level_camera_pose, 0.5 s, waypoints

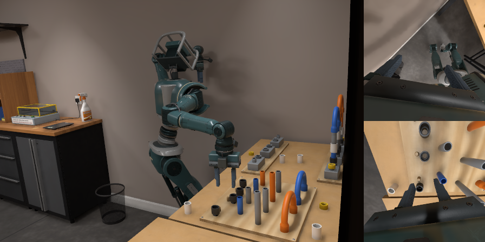R 129 478 1069, -1 100 0, 94 1 -35, 48. L 116 174 2141, 0 100 -1, 7 -1 -100, 110. Base. Camera 585, -2 21 98, 100 8 0
R532620517499600500594501465048 L529543785500600499507499400110 B500500500

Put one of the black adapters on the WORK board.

R523627509499600500585501447048
